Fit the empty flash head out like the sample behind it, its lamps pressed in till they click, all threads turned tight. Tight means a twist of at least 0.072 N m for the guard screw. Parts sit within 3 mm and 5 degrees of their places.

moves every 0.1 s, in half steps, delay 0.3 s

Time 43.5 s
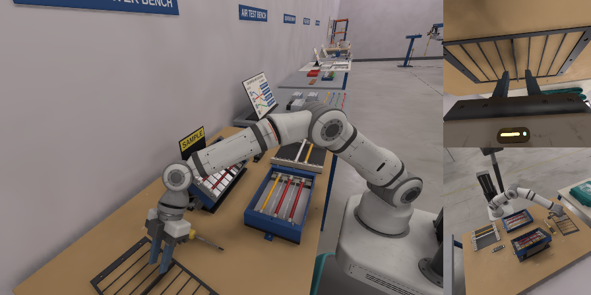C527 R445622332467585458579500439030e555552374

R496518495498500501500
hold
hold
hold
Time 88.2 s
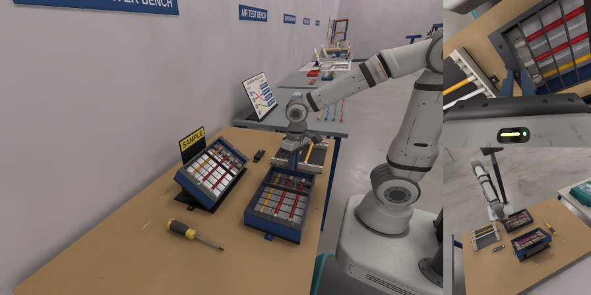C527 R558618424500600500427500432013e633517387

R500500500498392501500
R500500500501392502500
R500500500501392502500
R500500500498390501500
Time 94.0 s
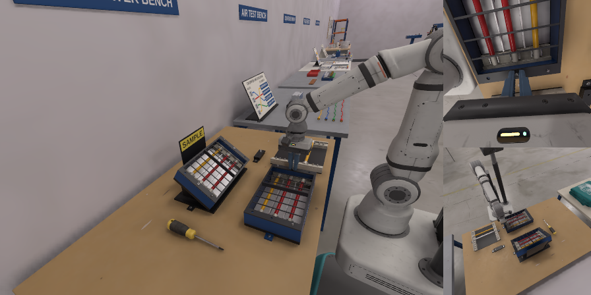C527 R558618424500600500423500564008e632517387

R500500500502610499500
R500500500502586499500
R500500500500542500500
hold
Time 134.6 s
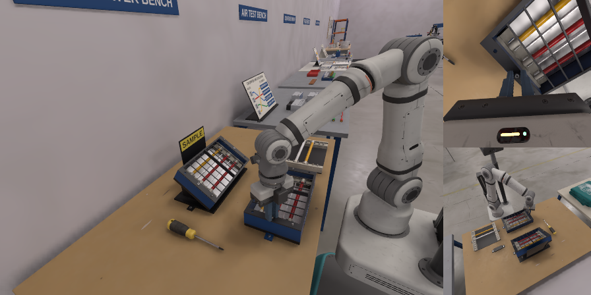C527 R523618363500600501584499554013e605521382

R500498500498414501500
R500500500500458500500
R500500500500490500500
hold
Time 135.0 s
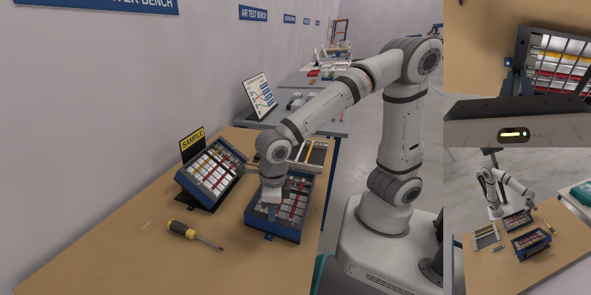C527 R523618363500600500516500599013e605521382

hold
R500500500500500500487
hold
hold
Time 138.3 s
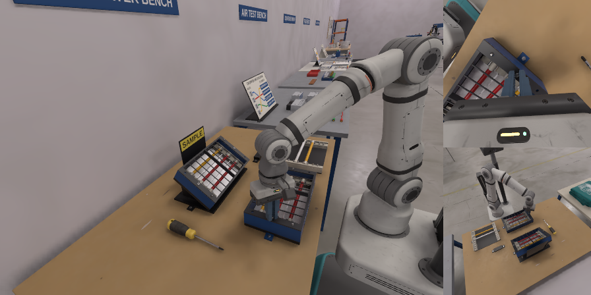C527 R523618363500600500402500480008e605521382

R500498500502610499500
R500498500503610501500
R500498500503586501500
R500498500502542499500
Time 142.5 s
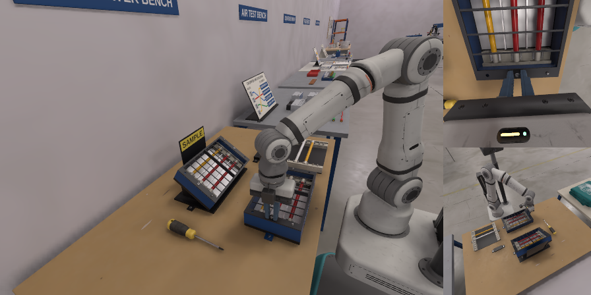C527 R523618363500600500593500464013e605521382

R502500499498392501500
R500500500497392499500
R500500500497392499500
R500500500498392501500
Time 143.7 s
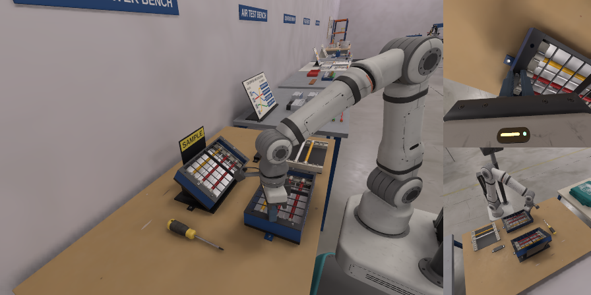C527 R523618363500600500498500600013e605521382

hold
hold
hold
hold
hold
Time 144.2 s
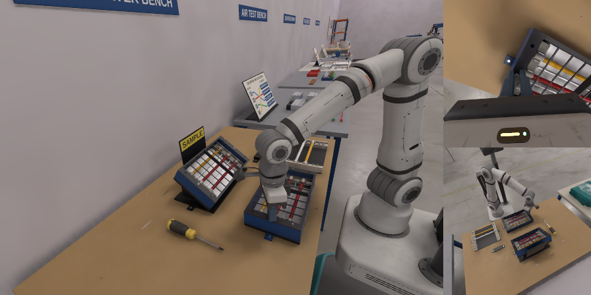C527 R523618363500600500498500600009e605521382

R501500502500526500500
R501500502502570499500
R501500502502600499500
R501500502502610499500
R501500502504610500500
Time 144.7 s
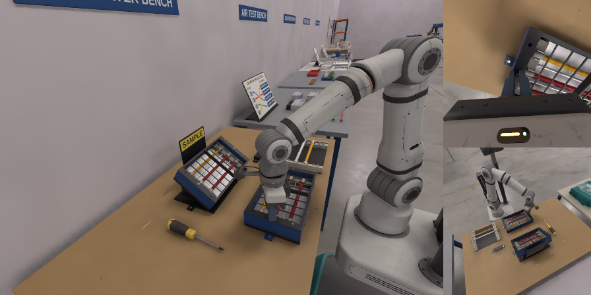C527 R523618363500600500513500599008e605521382

R501500502504610498500
R501500502502612499500
R501500502502612499500
R501500502503610501500
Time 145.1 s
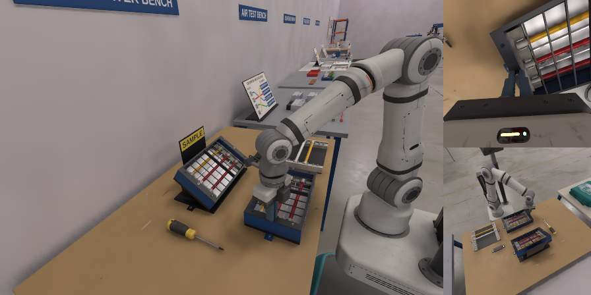C527 R523618363500600500581500559007e605521382

R501500502502610499500
R501500502502612499500
R501500502502612499500
R501500502502610499500
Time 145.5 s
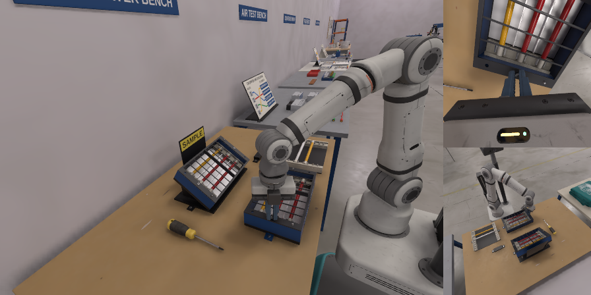C527 R523618363499600500598501479007e606521382

R501500502502610499500
R501500502504612498500
R501500502504612498500
R501500502502612499500
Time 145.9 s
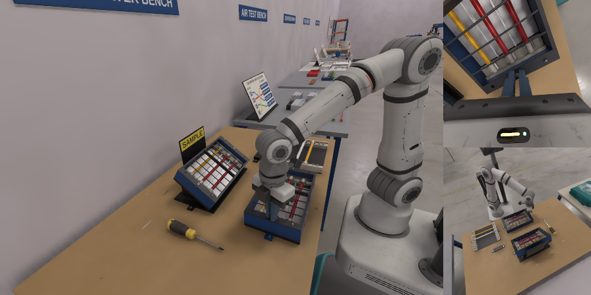C527 R523618363500600499550500413007e606521382

R501500502503610501500
R501500502503610501500
R501500502502612499500
R501500502502612499500
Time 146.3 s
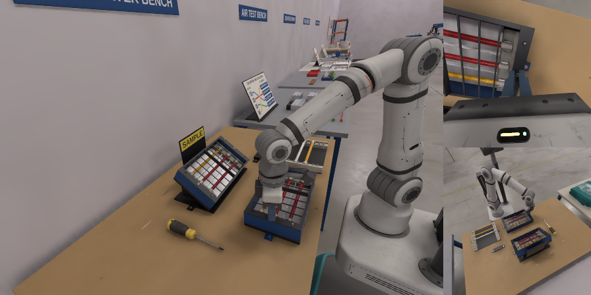C527 R523618363500600500469500405007e605521382

R501500502502610499500
R501500502502610499500
R501500502502612499500
R501500502502612499500
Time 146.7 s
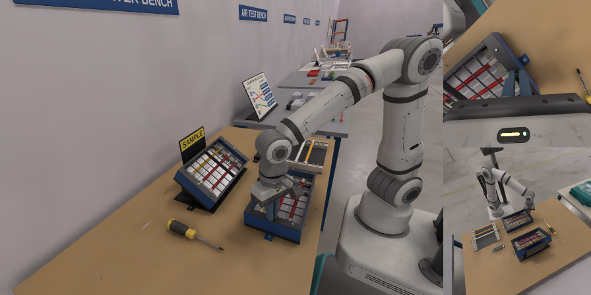C527 R523618363500600500409500460007e605521382

R501500502504610500500
R501500502504610498500
R501500502502612499500
R501500502503586501500
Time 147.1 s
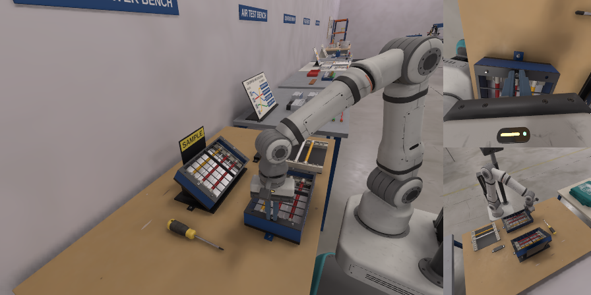C527 R523618363500600499409500541007e605521382

R501500502503542501500
hold
hold
R501500502500498500510
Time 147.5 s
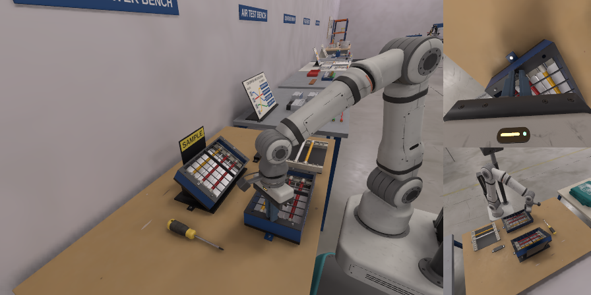C527 R523618363500600500456500590007e605521382

R501500502500498500506
hold
hold
R499498498500492500500
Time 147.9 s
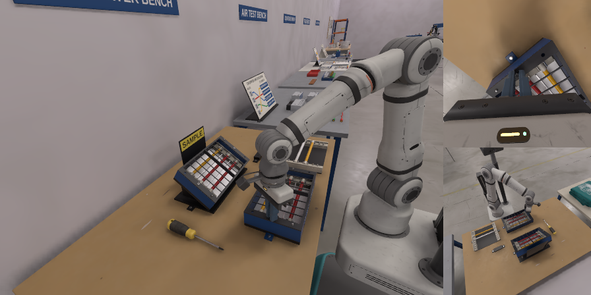C527 R523618363500600500457500591011e605521382

R500498500500454500500
R500500500499414498500
R500500500497396499500
R500500500498392501500
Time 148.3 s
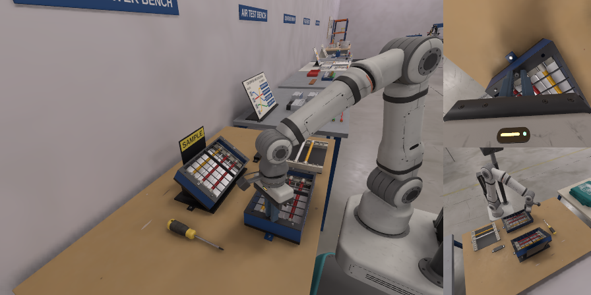C527 R523618363500600500451500587013e605521382

R500500500498392501500
R500500500497392499500
R500500500497390499500
R500498500498390501500
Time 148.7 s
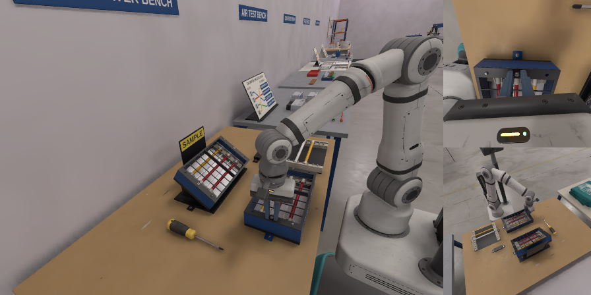C527 R523618363500600500404500528013e605521382

R500498500498392501500
R500500500500392500500
R500500500500392500500
R502500499497392499500
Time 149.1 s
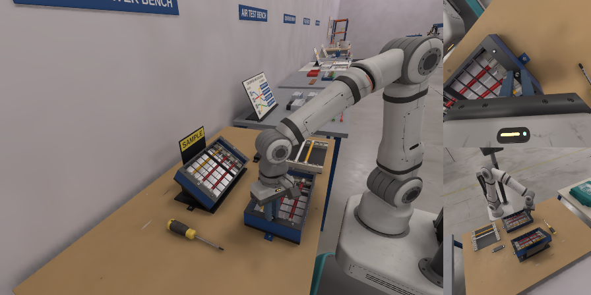C527 R523618363500600500414500449013e605521382

R500500500497392499500
R500500500498390501500
R500500500498390501500
R500500500500392500500
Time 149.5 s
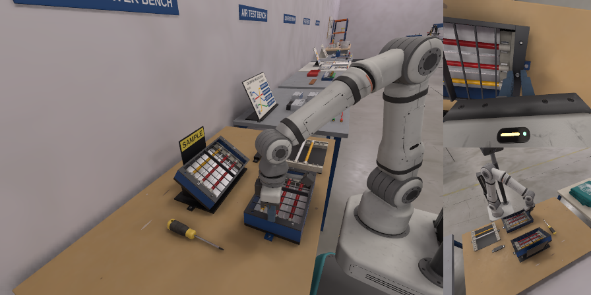C527 R523618363500600500478500402013e605521382

R500500500500392500500
R500500500497392499500
R500498500497392499500
R500500500498392501500
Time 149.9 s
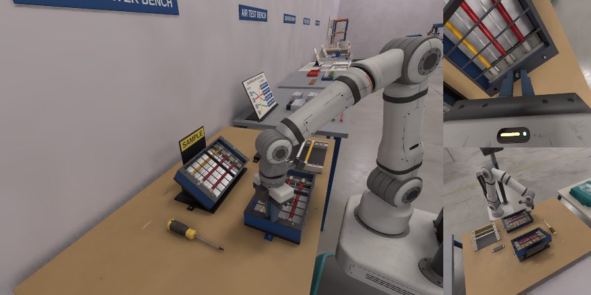C527 R523618363500600500556500417013e605521382

R500500500498390501500
R500500500498390501500
R500500500500392500500
R500500500500392500500
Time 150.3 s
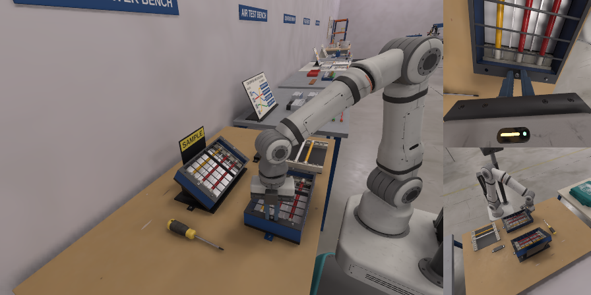C527 R523618363500600500599500484013e605521382

R500498500498392501500
R500500500497392499500
R502500499497392499500
R500500500498396501500
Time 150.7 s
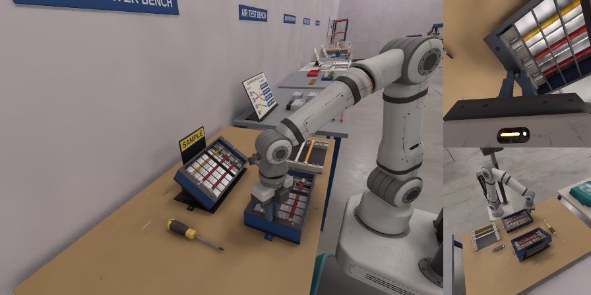C527 R523618363500600501579500562013e605521382

R501500502498420501500
R500502500500450500500
R500504500500476500500
hold
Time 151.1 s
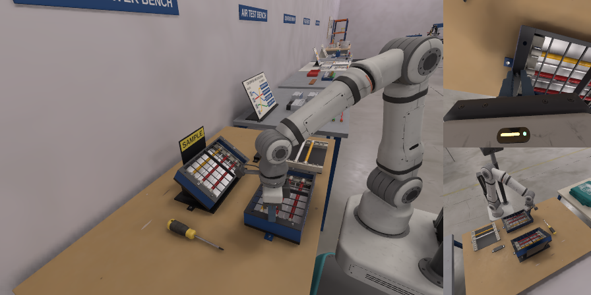C527 R523618363500600500513500599013e605521382

hold
R500500500500502500487
hold
hold
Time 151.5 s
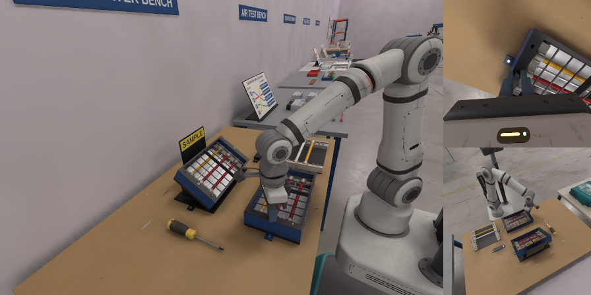C527 R523619363500600500497500600013e605521382

hold
R501500502500508500500
R501500502502544499500
R501500502502582499500
R501500502502600499500
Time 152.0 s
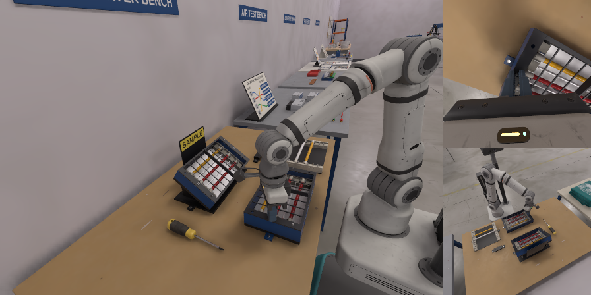C527 R523619363500600500497500600008e605521382

R501500502502604499500
R501500502502604499500
R501500502502604499500
R501500502502604499500
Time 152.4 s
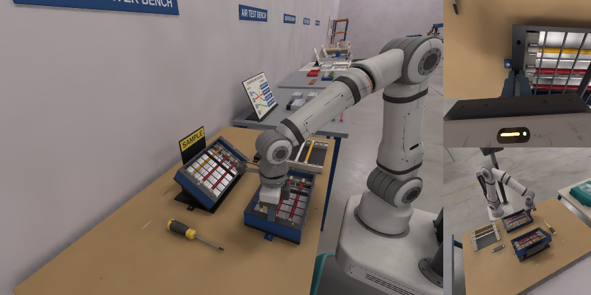C527 R523619363500600500546500589008e605521382

R501500502504604498500
R501500502504604498500
R501500502502604499500
R501500502502604499500
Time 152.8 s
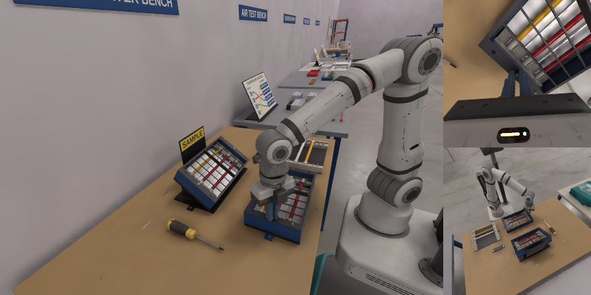C527 R523619363499600500595501530008e606521382

R501500502502604499500
R501500502502604499500
R501502502502604499500
R501500502502604499500
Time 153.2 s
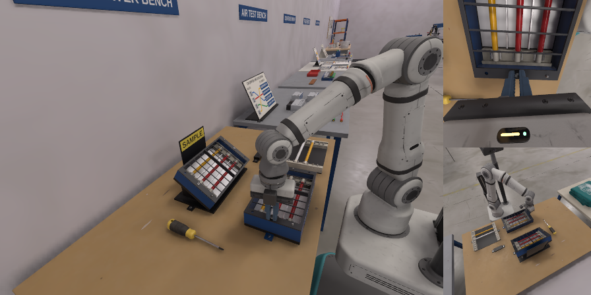C527 R523619363500600500589500454008e605521382

R500500500502604499500
R498500501502604499500
R498500501502604499500
R499500503502606499500
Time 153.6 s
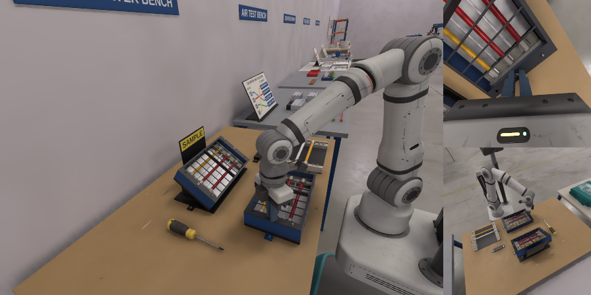C527 R523619363500600500531500405008e605521382

R501502502503606501500
R501502502503604501500
R501500502502604499500
R501500502502604499500
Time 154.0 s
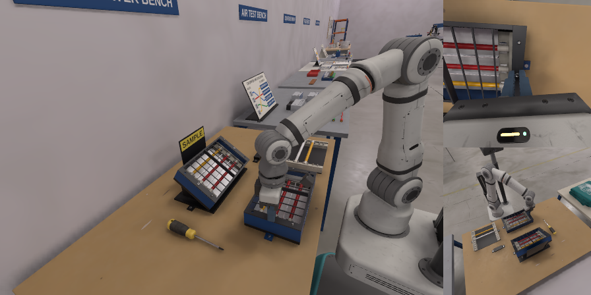C527 R523619363500600500454500411008e605521382

R501502502502604499500
R500502500502604499500
R500502500502604499500
R500500500502606499500
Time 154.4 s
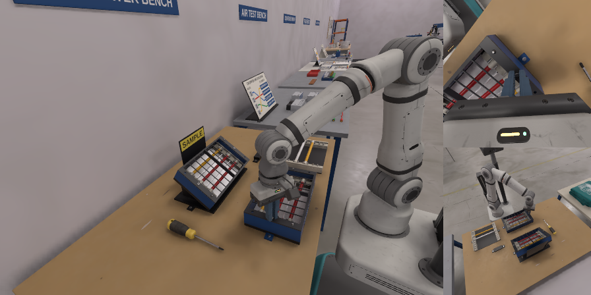C527 R523619363500600500405500469008e605521382

R500502500502606499500
R501502502502604499500
R501502502502598499500
R501500502502562499500
